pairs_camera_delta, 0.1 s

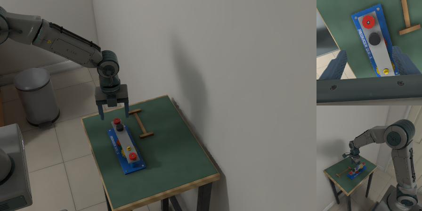R -158 34 1304, 2 75 66, 99 -9 7, 78. Base. Camera 1014, -2 -75 -66

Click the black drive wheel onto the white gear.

position x=-27 y=-15 z=-30 rotation rx=+0.0 ry=+0.0 rz=+0.1 | base forward=+0 left=+0 turn_left=+0.0
